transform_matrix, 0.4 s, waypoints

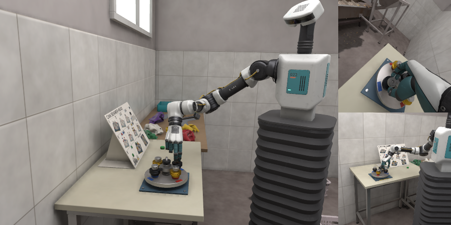R 426 -402 956, -2 -1 -100, 83 55 -2, 30, tips 15 25 124, 23 70 125, 6 70 125, -10 40 63, -22 39 57. Base. Camera 1339 199 1379, -80 -57 -20, -58 81 2
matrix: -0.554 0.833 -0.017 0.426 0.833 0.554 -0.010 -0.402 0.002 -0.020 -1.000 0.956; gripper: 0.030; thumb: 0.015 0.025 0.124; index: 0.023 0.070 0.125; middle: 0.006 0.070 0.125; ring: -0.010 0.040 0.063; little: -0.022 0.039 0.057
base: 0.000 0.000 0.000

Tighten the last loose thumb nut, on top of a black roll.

matrix: -0.963 0.269 0.002 0.428 0.269 0.963 0.002 -0.400 -0.002 0.002 -1.000 0.950; gripper: 0.011; thumb: 0.015 0.032 0.123; index: 0.023 0.067 0.125; middle: 0.006 0.066 0.125; ring: -0.010 0.040 0.064; little: -0.021 0.039 0.058
